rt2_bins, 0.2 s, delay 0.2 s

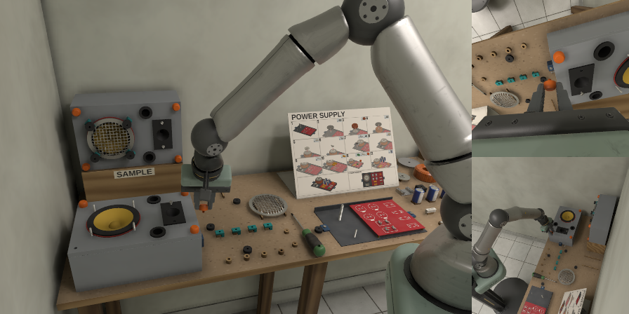R 576 -68 177, 18 -28 -94, 90 42 5, 20. Base. Camera 295 597 670, 26 -85 -45, -95 -31 4

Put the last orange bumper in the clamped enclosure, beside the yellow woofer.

0 158 152 135 119 125 133 255 128 128 128
